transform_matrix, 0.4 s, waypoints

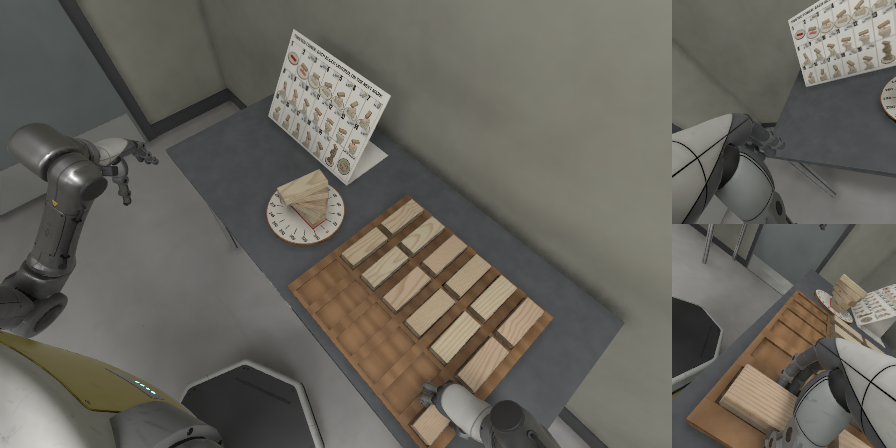R 289 -478 749, -1 0 -100, 47 88 0, 48, tips 13 17 134, 26 81 135, 7 82 135, -11 44 71. L 476 335 949, -1 0 -100, -97 -26 1, 104, tips 9 10 133, 25 -112 135, 6 -113 135, -11 -113 131. Base. Camera 175 -276 1587, 48 19 -86, 37 -93 1
right matrix: -0.884 0.467 -0.009 0.289 0.467 0.884 0.005 -0.478 0.010 0.000 -1.000 0.749; gripper: 0.048; thumb: 0.013 0.017 0.134; index: 0.026 0.081 0.135; middle: 0.007 0.082 0.135; ring: -0.011 0.044 0.071
left matrix: 0.259 -0.966 -0.007 0.476 -0.966 -0.259 -0.002 0.335 0.000 0.008 -1.000 0.949; gripper: 0.104; thumb: 0.009 0.010 0.133; index: 0.025 -0.112 0.135; middle: 0.006 -0.113 0.135; ring: -0.011 -0.113 0.131
base: 0.000 0.000 0.000

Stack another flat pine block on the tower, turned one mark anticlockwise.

right matrix: -0.888 0.460 0.002 0.309 0.460 0.888 0.001 -0.469 -0.001 0.002 -1.000 0.794; gripper: 0.029; thumb: 0.016 0.048 0.126; index: 0.024 0.068 0.133; middle: 0.006 0.066 0.131; ring: -0.011 0.044 0.066
left matrix: 0.259 -0.966 -0.007 0.476 -0.966 -0.259 -0.003 0.335 0.001 0.008 -1.000 0.949
